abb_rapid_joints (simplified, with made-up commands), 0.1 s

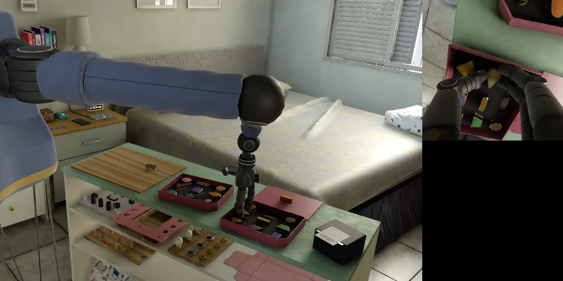R joints 93 74 -115 105 -69 -5 107, 612 -582 40, -1 1 -100, 97 24 -1, 20, tips 0 -22 177, 15 21 178, -15 21 178. Torso joints 779. Base. Camera -597 -1172 798, 80 49 -35, 53 -84 5
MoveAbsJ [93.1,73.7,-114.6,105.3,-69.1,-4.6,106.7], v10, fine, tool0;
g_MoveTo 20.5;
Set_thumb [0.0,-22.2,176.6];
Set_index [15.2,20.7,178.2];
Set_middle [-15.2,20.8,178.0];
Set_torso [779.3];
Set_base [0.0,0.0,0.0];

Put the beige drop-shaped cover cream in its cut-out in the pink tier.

MoveAbsJ [93.1,73.7,-114.6,105.2,-69.1,-4.6,106.7], v10, fine, tool0;
g_MoveTo 21.0;
Set_thumb [0.0,-23.2,176.6];
Set_index [15.2,21.7,178.2];
Set_middle [-15.2,21.8,178.0];
Set_base [0.0,0.2,0.0];
